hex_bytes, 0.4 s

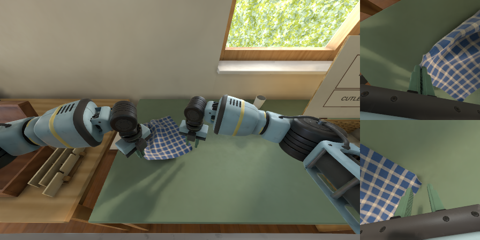R 57 477 325, 0 100 -1, 95 0 -31, 31. L -160 444 252, 0 100 -1, 59 1 81, 2. Base. Head 0 45. Camera 529, 0 70 71, 100 0 0

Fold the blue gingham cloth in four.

80E7DD84A800800800B7B800800800800800800F5A800800800800800
